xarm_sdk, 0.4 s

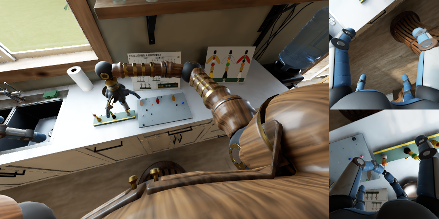R 587 111 137, -1 0 -100, 91 41 -1, 10, tips 0 -15 162, 116 0 177, 0 14 162, -118 0 177. L 265 360 484, 0 0 -100, 15 -99 0, 195, tips 0 110 179, 110 0 179, 0 -110 179, -110 0 179. Base. Camera 102 -18 749, 52 -17 -84, -30 -95 0
right.set_servo_cartesian([587.0, 111.5, 137.0, -179.7, -0.1, 114.3])
right.set_gripper_position(41)
right.move_thumb(0.0, -14.8, 161.8)
right.move_index(115.9, -0.2, 177.3)
right.move_middle(-0.2, 14.3, 162.0)
right.move_ring(-117.5, -0.1, 176.7)
left.set_servo_cartesian([264.9, 360.2, 484.4, 180.0, 0.1, 8.4])
left.set_gripper_position(850)
left.move_thumb(0.0, 109.8, 178.8)
left.move_index(109.8, 0.0, 178.8)
left.move_middle(0.0, -109.8, 178.8)
left.move_ring(-109.8, 0.0, 178.8)
base.move(0.0, 0.0, 0.0)

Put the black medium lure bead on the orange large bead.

right.set_servo_cartesian([587.0, 111.7, 103.5, -179.8, -0.1, 114.2])
right.set_gripper_position(0)
right.move_thumb(0.0, -12.2, 160.1)
right.move_index(115.8, -0.2, 177.4)
right.move_middle(-0.2, 10.0, 159.3)
right.move_ring(-117.9, -0.1, 176.5)
left.set_servo_cartesian([264.8, 360.5, 484.3, 179.9, 0.1, 8.4])
